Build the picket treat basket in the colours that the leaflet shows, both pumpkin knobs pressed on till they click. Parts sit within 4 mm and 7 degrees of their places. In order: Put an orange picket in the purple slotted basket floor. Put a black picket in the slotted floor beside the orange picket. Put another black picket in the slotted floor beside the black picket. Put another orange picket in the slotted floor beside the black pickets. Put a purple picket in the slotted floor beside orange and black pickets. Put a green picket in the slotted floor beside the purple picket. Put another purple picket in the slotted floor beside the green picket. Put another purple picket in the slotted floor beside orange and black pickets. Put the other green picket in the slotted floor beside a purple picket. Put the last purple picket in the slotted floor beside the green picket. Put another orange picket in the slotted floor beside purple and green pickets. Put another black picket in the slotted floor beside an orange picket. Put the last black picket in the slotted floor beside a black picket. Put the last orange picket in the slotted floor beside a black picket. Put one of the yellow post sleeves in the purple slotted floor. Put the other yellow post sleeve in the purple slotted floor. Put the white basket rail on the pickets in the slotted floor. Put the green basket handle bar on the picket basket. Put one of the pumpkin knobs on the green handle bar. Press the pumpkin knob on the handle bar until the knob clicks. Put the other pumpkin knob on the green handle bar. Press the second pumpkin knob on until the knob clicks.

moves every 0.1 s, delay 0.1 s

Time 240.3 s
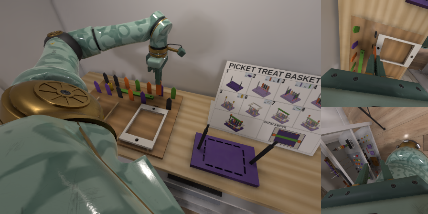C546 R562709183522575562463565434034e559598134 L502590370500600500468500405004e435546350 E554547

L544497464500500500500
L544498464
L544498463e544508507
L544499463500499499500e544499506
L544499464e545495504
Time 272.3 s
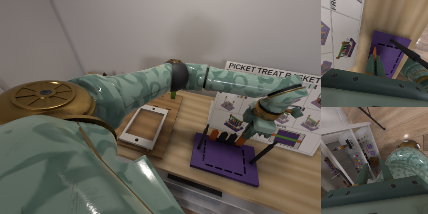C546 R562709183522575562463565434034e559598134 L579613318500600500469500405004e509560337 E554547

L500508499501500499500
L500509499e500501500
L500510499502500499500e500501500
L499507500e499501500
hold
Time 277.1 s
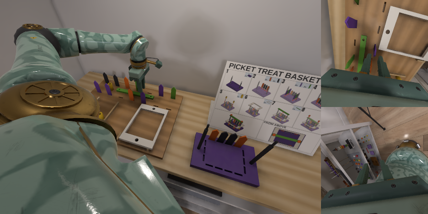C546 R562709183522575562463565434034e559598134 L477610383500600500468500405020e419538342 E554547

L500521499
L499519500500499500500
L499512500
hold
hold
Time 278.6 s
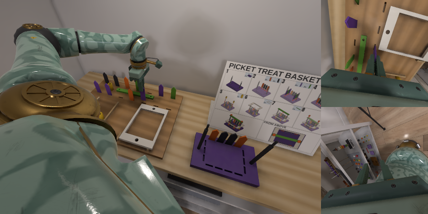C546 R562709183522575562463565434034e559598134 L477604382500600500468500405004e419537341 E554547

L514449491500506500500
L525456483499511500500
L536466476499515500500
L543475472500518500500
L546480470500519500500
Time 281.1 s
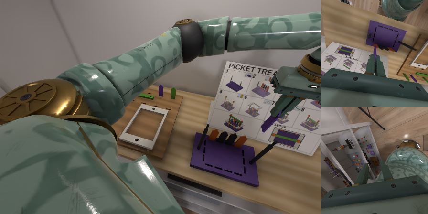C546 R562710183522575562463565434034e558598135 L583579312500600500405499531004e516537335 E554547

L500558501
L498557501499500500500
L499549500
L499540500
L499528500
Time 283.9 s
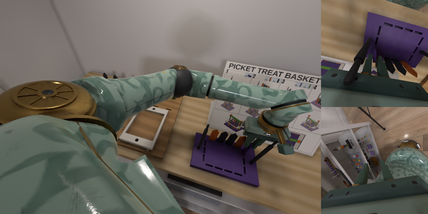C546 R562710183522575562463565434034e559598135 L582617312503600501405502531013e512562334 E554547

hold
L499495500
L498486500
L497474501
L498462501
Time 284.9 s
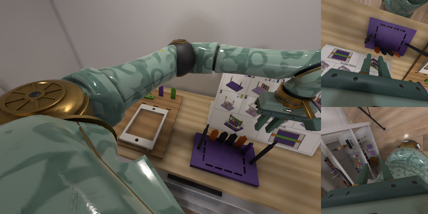C546 R562710183522575562463565434034e559598135 L580588314502600502404501527020e511543339 E554547

L476488522506485504500
L473498525507483504500
L472500525507482504500
L471500525507482504500
L471500525507483504500
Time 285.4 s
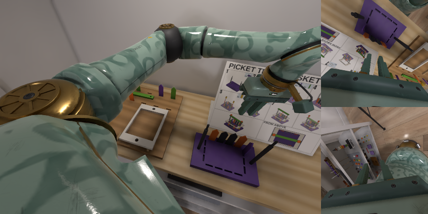C546 R562710183522575562463565434034e559598135 L566585326493599513400494496020e502538345 E554547

L472500525507483504500
L472500525507482504500e481488509
L472500524507482504500e481486508
L471499524507482504500e482489507
L471499524507483505500e482488506
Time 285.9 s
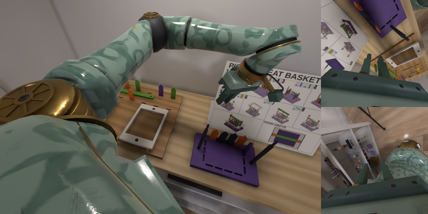C546 R562709183522575562463565434034e559598134 L551585339482596521407490464020e492533350 E554547

L471499524507483505500e483488505
L472499524507483504500e485489504
L472500524507482504500e483490504
L472502526507482504500e486492503
L474504529507482504500e486495503
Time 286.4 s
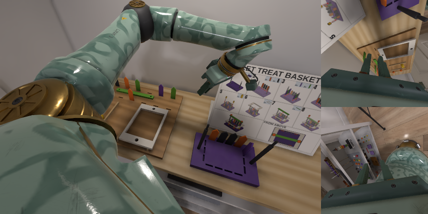C546 R562709183522575562463565434034e559598134 L536585352467591524424490435020e483527352 E554547

L475507533507483504500e489495502
L476511537507483504500
L478515540507483504500
L481519544507483504500
L484522546506484503500
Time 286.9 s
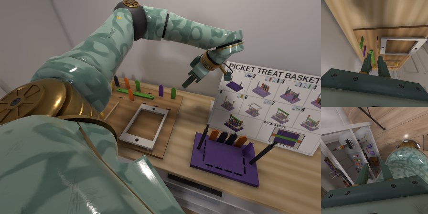C546 R562710183522575562463565434034e559598135 L524592372453586522449494414020e480529353 E554547

L485524546506486503500
L487525540505488503500
L491524530504492502500
L495521518503495501500
L498516509502498500500
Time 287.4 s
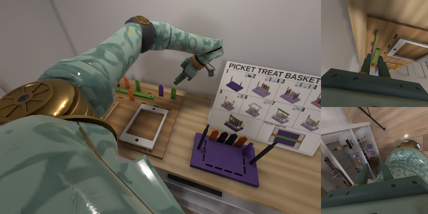C546 R562710183522575562463565434034e559598134 L518604390446582518468499405020e485538352 E554547

L500511503
L501507500
L501504500
hold
hold
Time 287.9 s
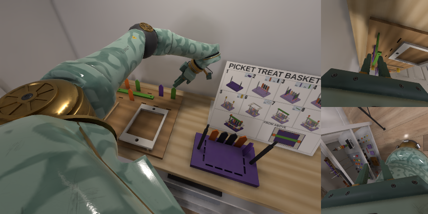C546 R562710183522575562463565434034e559598135 L518608392446582518468500405020e486540352 E554547

hold
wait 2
L499511499
L499522498
L499527498
L499523498
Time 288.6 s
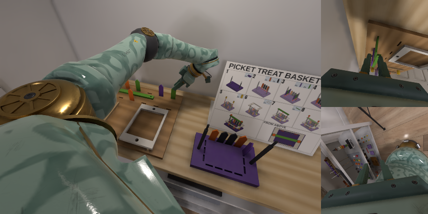C546 R562710183522575562463565434034e559598135 L518615391446582518468500405020e487545352 E554547

L499514499
hold
hold
hold
L499499500500500500480
hold
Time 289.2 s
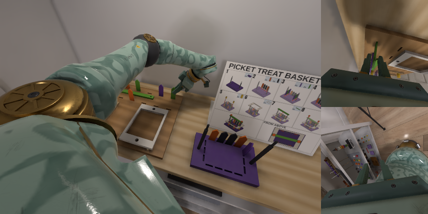C546 R562710183522575562463565434034e559598135 L518619391446582518468500405016e487547351 E554547

hold
hold
L500494500
L500485500
L500472500
L500461500
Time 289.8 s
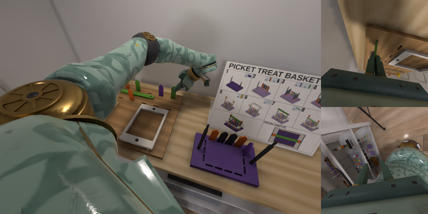C546 R562710183522575562463565434034e559598135 L518615391446582518468500405004e486543352 E554547

L501453497500501500500
L503449493500502500500e492471502
L506450485500505501500
L511455475500509501500
L516462466500513501500
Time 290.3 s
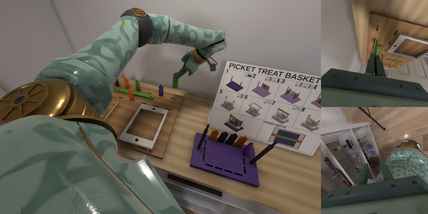C546 R562709183522575562463565434034e559598134 L520590387447582522462500407004e482527352 E554547

L519468460500516500500
L520473458500517500500
L522475456499517500500
L523478457499518501500
L525482457499519501500
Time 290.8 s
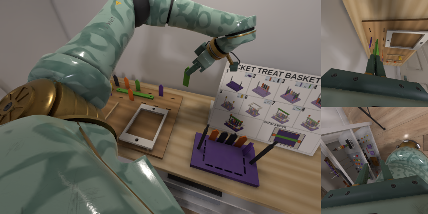C546 R562709183522575562463565434034e559598134 L530575366456582536437501422004e484515349 E554547

L526486459500519500500
L526490461500519500500
L526493464499519500500
L527496466499519500500
L528498467499519499500
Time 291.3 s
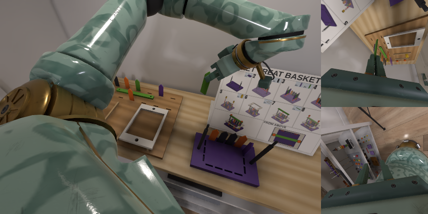C546 R562709183522575562463565434034e559598134 L544569345470582549414500448004e495510343 E554547

L528500467500519500500
L527500467500519500500
L528500467500519500500
L528500468499519499500
L528500467499520499500
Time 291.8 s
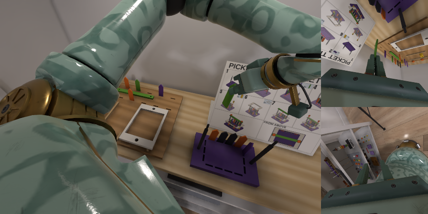C546 R562709183522575562463565434034e559598134 L559569328489582557402500481004e507508335 E554547

L527500467499520500500e519503486
L528500466500519500500e520503484
L528500467500519500500e519502483
L528500466500519500500e518503483
L524510470500517499500
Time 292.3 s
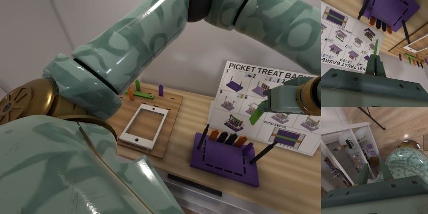C546 R562709183522575562463565434034e559598134 L573569311509582557401499516004e517510326 E554547

L517527478500512499500
L510543488500507500500
L504552495499503500500
L500554499
L499554500e508530499
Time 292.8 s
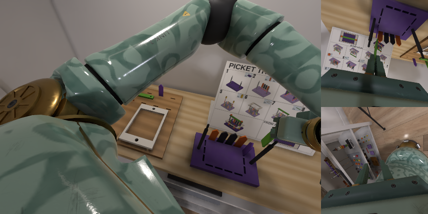C546 R562709183522575562463565434034e559598134 L580587302517582555405500531004e525523324 E554547

L499549500e509524494
L499541499e507517494
L499530499
L499519500
L499512500
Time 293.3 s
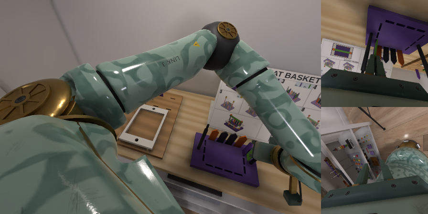C546 R562709183522575562463565434034e559598134 L580609302518582555405500531004e528533321 E554547

L500507500
L500503500
L500501500
hold
hold
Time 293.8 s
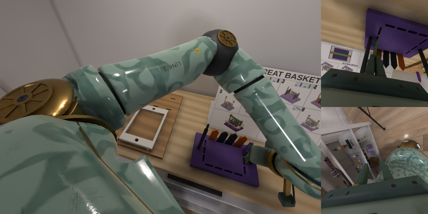C546 R562709183522575562463565434034e559598134 L580612302518582554405500531004e528534321 E554547

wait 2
L499503500501501499500
L499507499
L499509499
L500508499
L499509500499500499500
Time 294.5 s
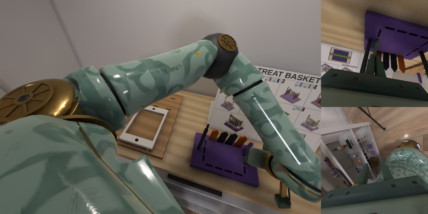C546 R562709183522575562463565434034e559598134 L580615302519581555405501531004e529536320 E554547

L498510500499500498500
L499507500
hold
L500501500
hold
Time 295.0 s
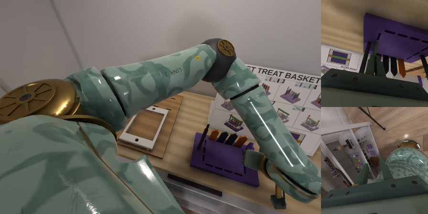C546 R562709183522575562463565434034e559598135 L580618302520581555405502531004e529538321 E554547

L500501500500500500510
L500501500500500500509
hold
hold
L499498500
L498491500
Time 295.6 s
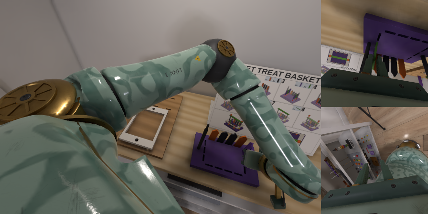C546 R562709183522575562463565434034e559598134 L580618302520581555405502531013e528538321 E554547

L497481501
L497467501
L498456501
L500448501
L499446502500499500507e489467505
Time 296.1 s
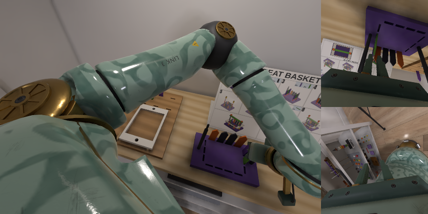C546 R562709183522575562463565434034e559598134 L579603302520581554405503532013e526525323 E554547

L491452510499495500500
L482463521498490500500
L473479531498485499500
L468493537497482499500
L465500539497480499500
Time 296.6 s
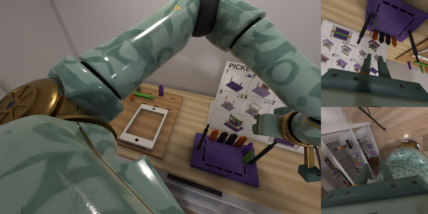C546 R562710183522575562463565434034e559598135 L570584312513583555401505516020e514515332 E554547

L465500540497480499500
L465500539497480499500
L464500539497480499500e464504524
L464500538497481499500e463506522
L465500538497481499500e461506520
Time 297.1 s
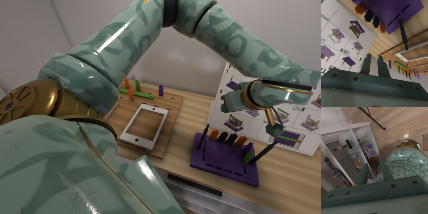C546 R562710183522575562463565434034e559598135 L552585333496586551402507480020e495516345 E554547

L466500538497481499500
L466501538497480499500
L466502539497480499500
L466505539497481499500
L466508540497481499500
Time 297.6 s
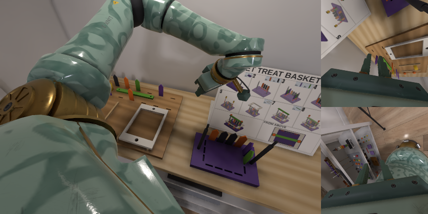C546 R562709183522575562463565434034e559598134 L534585353482590541415507447020e475520352 E554547

L467510541497481499500
L467513542497481499500
L467515542497481499500
L468517542497481499500
L469518542497482499500
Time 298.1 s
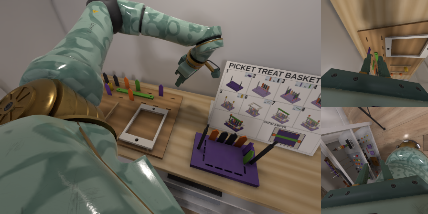C546 R562709183522575562463565434034e559598134 L517592375472592526439504421020e461526355 E554547

L470519541497482499500
L472520539498483499500
L477521532498486499500
L484521524499490499500
L491517513500495500500
